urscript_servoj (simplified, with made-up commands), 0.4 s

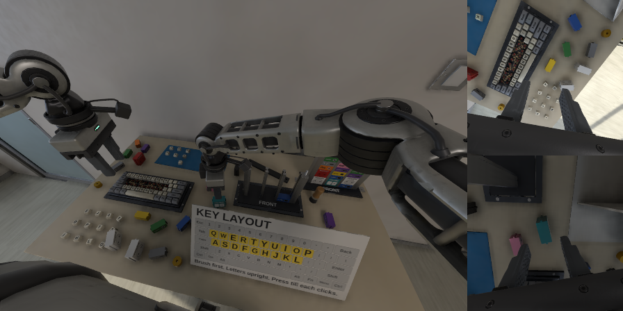R joints 89 -15 -112 69 -82 70 -25, 382 140 113, -1 0 -100, -95 -32 1, 44. L joints 120 94 -110 127 -86 99 -36, 299 380 261, 0 -1 -100, -94 -34 0, 44. Torso joints 478. Base. Head 14 45. Camera 119 20 553, 69 18 -71, 25 -97 0
right: servoj([1.5578, -0.2663, -1.9533, 1.2078, -1.4373, 1.2150, -0.4404])
right: rq_move(152)
left: servoj([2.0930, 1.6481, -1.9246, 2.2168, -1.4976, 1.7198, -0.6370])
left: rq_move(153)
set_torso([0.478])
set_base([0.000, 0.000, 0.0000])
set_head([0.2508, 0.7853])

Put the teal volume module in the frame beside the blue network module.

right: servoj([1.5337, -0.2743, -1.9702, 1.1859, -1.4529, 1.1980, -0.4487])
left: servoj([2.0915, 1.6445, -1.9259, 2.2153, -1.4985, 1.7199, -0.6348])
set_base([0.000, 0.000, 0.0004])
